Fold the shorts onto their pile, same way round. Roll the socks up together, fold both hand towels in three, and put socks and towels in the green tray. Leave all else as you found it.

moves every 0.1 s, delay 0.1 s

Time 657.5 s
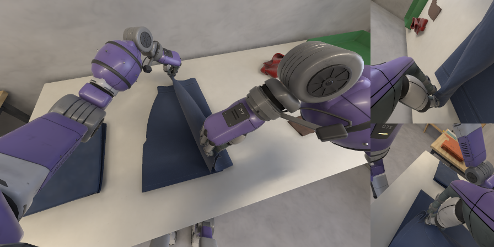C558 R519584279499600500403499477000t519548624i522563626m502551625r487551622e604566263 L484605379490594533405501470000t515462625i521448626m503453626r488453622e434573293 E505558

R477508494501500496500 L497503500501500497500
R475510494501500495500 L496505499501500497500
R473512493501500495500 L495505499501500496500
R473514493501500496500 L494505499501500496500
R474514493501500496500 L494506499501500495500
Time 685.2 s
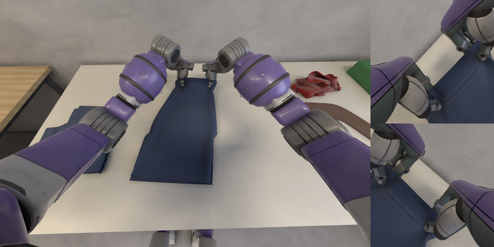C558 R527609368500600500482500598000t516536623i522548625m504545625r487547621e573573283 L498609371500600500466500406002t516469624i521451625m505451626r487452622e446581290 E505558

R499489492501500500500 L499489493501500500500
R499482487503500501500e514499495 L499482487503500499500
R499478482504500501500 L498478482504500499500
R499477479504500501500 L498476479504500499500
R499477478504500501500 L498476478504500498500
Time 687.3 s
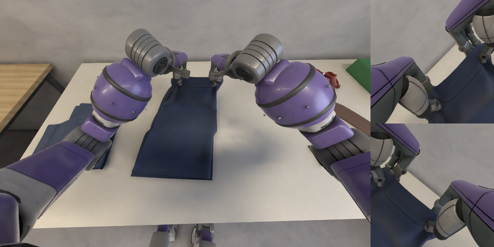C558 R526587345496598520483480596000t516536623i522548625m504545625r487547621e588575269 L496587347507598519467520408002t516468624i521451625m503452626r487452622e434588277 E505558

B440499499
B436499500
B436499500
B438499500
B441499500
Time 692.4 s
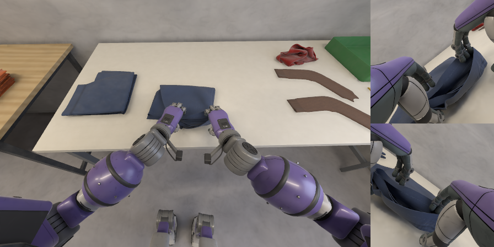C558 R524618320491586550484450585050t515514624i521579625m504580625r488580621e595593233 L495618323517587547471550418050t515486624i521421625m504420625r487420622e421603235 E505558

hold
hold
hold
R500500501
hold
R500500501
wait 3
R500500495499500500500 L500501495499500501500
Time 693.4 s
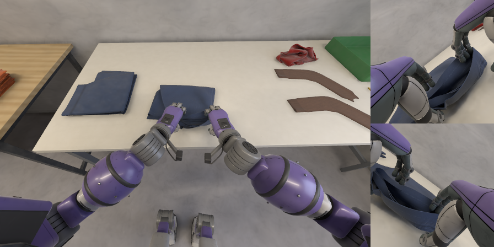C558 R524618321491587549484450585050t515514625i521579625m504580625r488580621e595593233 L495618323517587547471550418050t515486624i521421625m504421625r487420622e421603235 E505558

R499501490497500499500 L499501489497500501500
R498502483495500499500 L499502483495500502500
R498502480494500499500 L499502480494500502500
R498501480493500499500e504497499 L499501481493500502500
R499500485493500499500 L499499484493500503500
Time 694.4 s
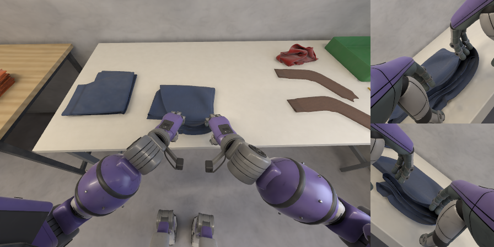C558 R524616308494595531483468593050t515514625i521579625m504580625r488580621e597591234 L493616310510595530470532410050t515486624i521421625m504421625r487420622e422604234 E505558

R502486499496500500500 L498486499496498501500e508501514
R501492500 L499491500e504500510
R500497500 Le501500504
hold
hold
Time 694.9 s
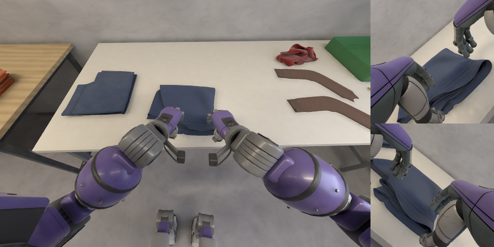C558 R525609307495597525483474595050t515514625i521579625m504580625r488580621e598589239 L492609309508597525472526408050t515486624i521421625m504421625r487420622e425604240 E505558

hold
R501498506499499499500t500497500i500503500m500503500r500503500 L498499506499499501500t500503500i500497500m500497500r500497500
R501497513 L496497513
R502496521498499500500m500502500 L494495521498499501500
R501495526497499500500 L492495526497498501500
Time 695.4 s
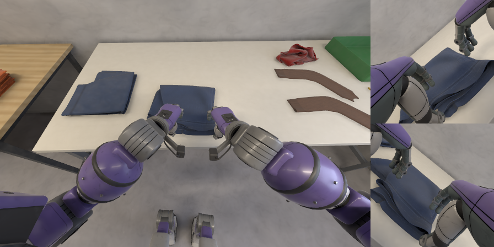C558 R525609311495597524482475595055t515512625i521582625m504582625r487582621e597589241 L491609313507597524473525407055t515488624i521418625m504418625r487418622e426604242 E505558

R502494531496498499500e496491526 L491494530496498501500
R502494532496498499500e496490526 L490495533496498501500
R502495532496498500500e495491524 L490496533496498501500
R502497533496498499500 L491497533496498501500
R503498534496498499500 L492497534496499501500
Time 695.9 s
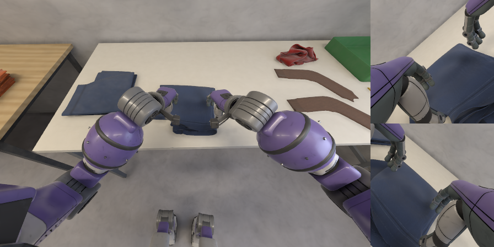C558 R527606329496599516478484596056t515512625i521582625m504582625r488582621e594585256 L486606331504599516476516404055t515488624i521418625m504418625r487417622e428600258 E505558

R503499534496499499500 L492498535496499501500
R503500535495499499500 L493500536495498501500
R503501537494498499500 L492501538494498501500
R502502539494498499500 L492502539494498501500
R502503539494498498500 L493503540494498501500
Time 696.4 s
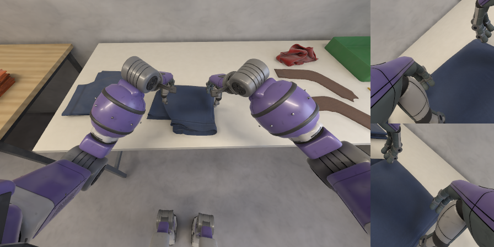C558 R528606348498600505475494597056t515512625i521582625m504582625r488583621e586580270 L481606350501600505478506403055t515488624i521418625m504418625r487417622e433594273 E505558

R502504538494498498500 L493504539494498502500
R503505536495499498500 L493505537494498502500
R502507533495499498500 L495507534495499501500
R502508529495499498500 L496508530495499501500
R501512524495500498500 L498512524495499501500
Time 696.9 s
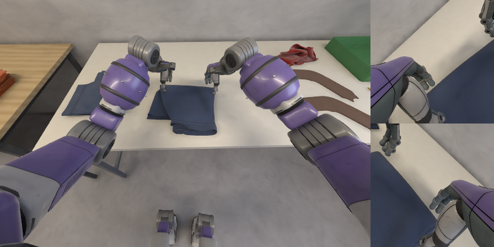C558 R529609365501600494472506596056t515512625i521582625m504582625r488583621e575572282 L478610369499600494481494402055t515488624i521418625m504418625r487417622e440584286 E505558

R501517519495500498500 L499517519495499501500
R500524511496500499500 L500523512497500501500
R500527506 L500527506499500501500
R500526502 L500525502
R500518501 L499518501500500500500
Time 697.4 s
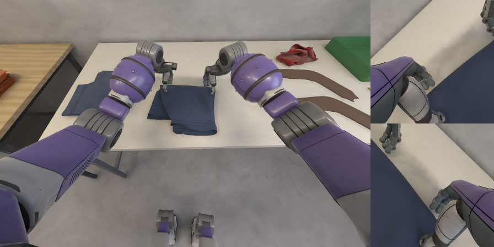C558 R529620371503599488472512595056t515512625i521582625m504582625r488583621e567571286 L478620374498599488482488402055t515488624i521418625m504418625r487417622e444581289 E505558

R500509500 L500509500
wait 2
L500502500
Rt500502499i500499500m500499500r500499500 Lt500498500i501501500m500501500r500501500
Rt500505500i500495500m500495500r500495500 Lt500494500i501505500m500505500r500505500
Rt500505500
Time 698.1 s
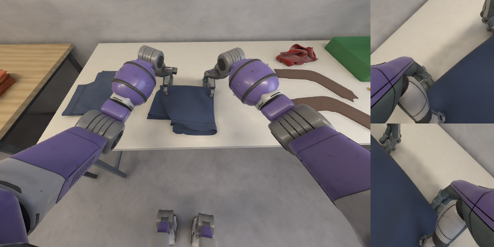C558 R529623371503599489472511595054t515512624i521581625m504582625r488582621e566572286 L478623375498599488482488402055t515488624i521418625m504418625r487418622e444582289 E505558

Rt500505500m500495500r500495500 Li500505500m500505500r500505500
Rt500504500i500495500m500495500r500495500 Lt500495500i500505500m500505500r500505500
Rt500504500i500495500m500495500r500495500 Lm500505500r500505500
Rt500504500m500495500r500495500 Li500504500m500505500r500505500
Rt500504500i500495500m500495500r500495500 Lt500495500i500504500m500505500r500505500
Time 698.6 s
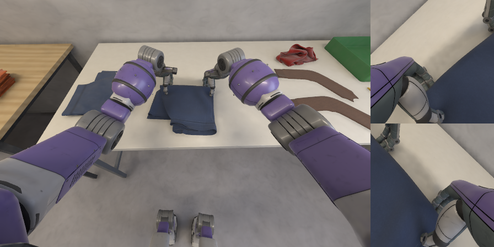C558 R529623371503599489472511595044t515516624i521576625m504574625r488575622e566572286 L478623375498599488482488402045t515485624i521425625m504426625r487425622e444582289 E505558

Rt500505500m500495500r500495500 Li500504500m500505500r500505500
Rt500505500i500496500m500495500r500495500 Lt500494500i500504500m500505500r500505500
Rt500505500i500496500m500495500r500495500 Li500504500m500505500r500505500
Rt500506500i500496500m500495500r500495500 Lt500494500i500504500m500505500r500505500
Rt500506500i500495500m500495500r500495500 Lt500493500i500504500m500505500r500506500
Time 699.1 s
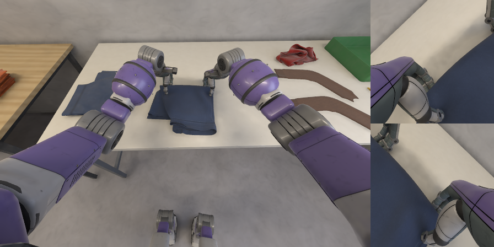C558 R529623371503599489472511595035t515519625i521571625m504567625r488567622e566572286 L478623375498599488482488402037t515483625i521430625m504432625r487433622e444582289 E505558

Rt500507499i500495500m500495500r500495500 Lt500492500i500504500m500505500r500506500
Rt500508499i500495500m500495500r500495500 Lt500492500i500505500m500506500r500506500
Rt500504499i500495500m500494500r500495500 Lt501497499i500505500m500506499r500506500
Ri500494500m500494500r500495500 Li500505500m500506499r500506500
Ri500494500m500494500r500495500 Li500505500m500506500r500506500
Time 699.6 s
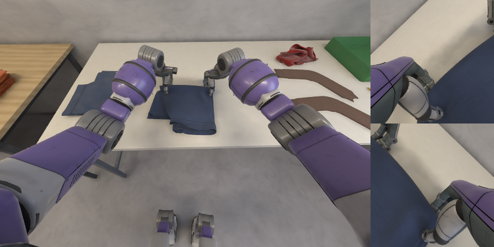C558 R529623371503599489472512595026t515522625i521566626m504560626r488559622e566572286 L478623375498599488482488402028t515480625i521436625m504440625r487442622e445582289 E505558

Ri500493499m500493499r500495500 Li500505500r500506500
Rt500503500i500492499m500493499r500495500 Lt500497500i500506500m500505500r500506499
Ri500493499m500493499r500494500 Li500506500m500506500r500506499
Ri500494500m500493499r500494500 Li500506500m500506500r500505500
Ri500494500m500493499r500495500 Li499507500m500506500
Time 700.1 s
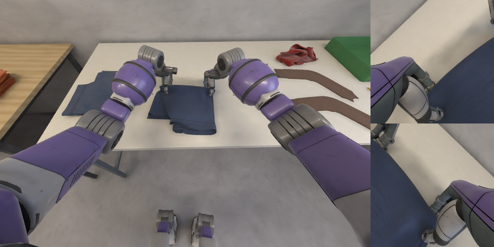C558 R529623371503599489472512595020t515521625i521557626m504553626r487551622e566572286 L478623375498599488482488403021t515481625i522443626m504447626r487451621e445582289 E505558

Ri500494500 Li499507499m500506499
Ri500493499 Li500509498
Ri500493498 Lt501482497i499510496m500505497
Rt501519497i499491497m500494497 Lt503466491i498517493m501509495
Rt503535490i498484493m501490495 Lt505453481i497524487m501513492
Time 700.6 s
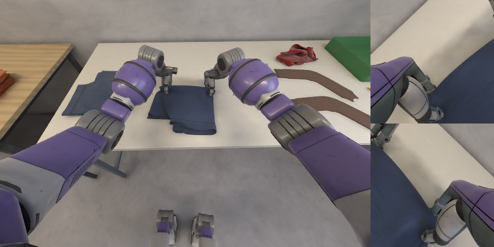C558 R529623371503599489472512595016t515520625i521552626m504549626r487548622e566572286 L478623375498599488482488402015t515481625i522449626m504452626r487453622e445582289 E505558

Rt505547481i497477488m502486492 Lt505457480i497524487m501513492
Rt505546479i498476487m502486492 Lt505460481i497525487
Ri498476487
R502502500i497475487 Li496527486
Rt504542479r500499499 Lt505461481
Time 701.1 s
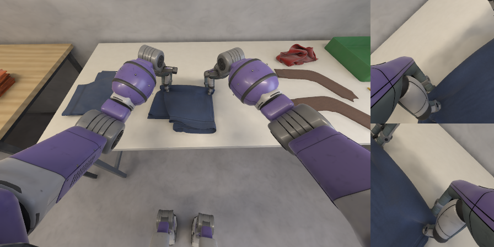C558 R529623371503599489472512595004t517530624i521549625m503548626r487548622e566572286 L478623375498599488481488402003t515469623i521450626m505451626r487453622e445582289 E505558

Ri496474486
Rt504543479 Lt505460481
Rt504544479
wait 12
R502499499 L499499498
R502495497501500500500 L498495497501500500500
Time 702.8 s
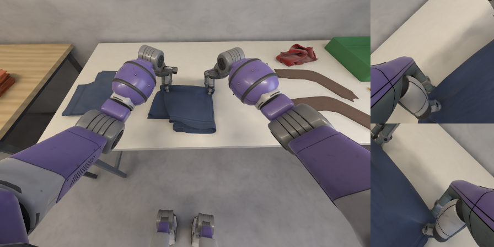C558 R529623371503599489472512595004t517530624i521549625m503548626r487548622e566572286 L478623374498599488481488402003t515469623i522451625m505451626r487452622e444582289 E505558

R502489496502500500500e512499497 L498490496503500500500
R501485495503500501500 L498485495503500499500
R501482494503500501500 L499482494503500499500
R501482494503500501500 L499481494503500499500
R501481494503500501500 L499482495503500500500e490500498
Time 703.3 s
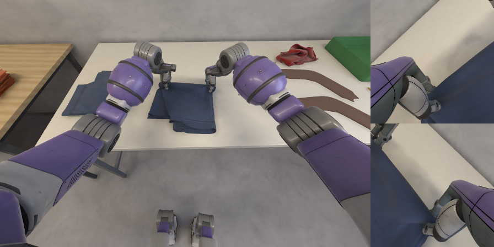C558 R529616369502600493471507596003t517530624i521549625m503548626r487548622e571572284 L478616372499600493481493402003t515469623i522451625m505451626r487452622e442583287 E505558

R500481494503501501500 L498482495503500500500
R500481494503501501500 L499482495503500499500
R501482495503500501500 L499483495503500499500
R501485496 L499485496503500500500
R501490497501500501500 L499490497502500500500
